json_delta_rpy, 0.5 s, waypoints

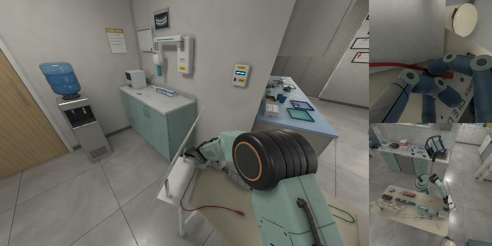R 599 161 887, 45 2 -89, 63 -71 31, 14, tips 0 28 100, 8 1 128, -8 1 128. Base. Camera 64 217 1521, 85 7 -52, 8 -100 0

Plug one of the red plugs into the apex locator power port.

{"arm": {"position": {"x": 6.1, "y": -11.6, "z": -0.5}, "rotation": {"roll": 0.6, "pitch": 0.8, "yaw": 0.3}, "grip": 0.00, "thumb": {"thumb_x": 0.0, "thumb_y": -0.1, "thumb_z": 0.1}, "index": {"index_x": -10.7, "index_y": -0.3, "index_z": -7.7}, "middle": {"middle_x": 10.8, "middle_y": 0.0, "middle_z": -7.2}}, "base": {"forward": -0.1, "left": -0.1, "turn_left": 0.0}}
